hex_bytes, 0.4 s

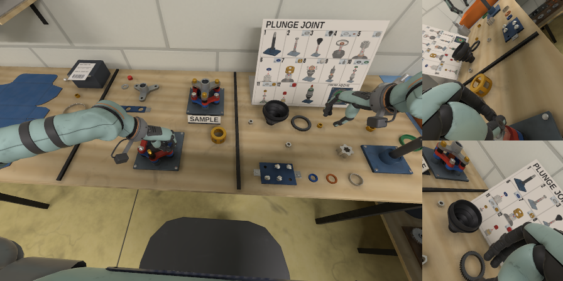R 342 380 304, 0 100 0, -28 0 96, 25, tips 13 21 105, 18 58 106, 4 58 105. L -142 472 258, 1 100 0, -93 1 -36, 0, tips 21 -43 98, 14 -48 104, 6 -37 58. Base. Camera 543, -1 85 52, 100 1 0

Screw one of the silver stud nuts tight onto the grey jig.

800800800800800800AEE8008008008008008008008008008008037F87FA807806B157BA8C08028007CD8037F4800809800800800
